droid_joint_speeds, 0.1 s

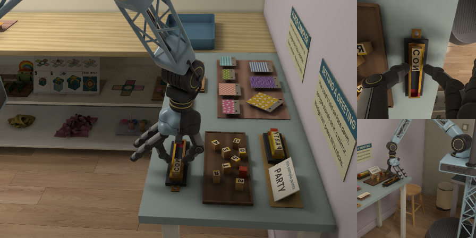R joints 16 51 34 112 -44 36 -121, 631 124 50, -8 2 -100, -98 19 8, 28, tips 0 -27 176, 30 121 160, 0 25 178, -30 123 159. Torso joints 574. Base. Camera 570 -680 731, 7 82 -56, 99 -10 -3

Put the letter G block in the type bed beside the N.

[0.03, -0.10, 0.04, -0.07, 0.21, 0.09, 0.19, 0.81, 0.000, 0.000, 0.000, 0.000, 0.000, 0.000, 0.000, 0.000, 0.000, 0.000, 0.001, -0.014, -0.001, 0.000, 0.000, 0.00]
